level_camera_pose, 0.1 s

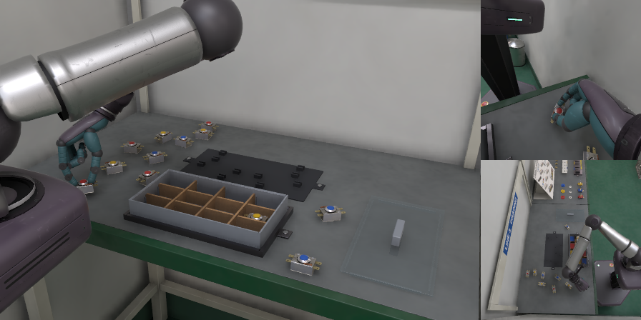R -323 460 870, 10 94 -32, -95 0 -30, 9, tips 15 30 124, 15 64 125, 6 44 64, -10 41 57, -21 40 52. Camera 501, 0 43 90, 100 0 0
R419615467510594468405500470009t500500500i500500500m500500500r500500500l500500500

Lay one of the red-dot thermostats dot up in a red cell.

R427605463506594466402500483000t500505499i501493499m500501498r500501500l500501499
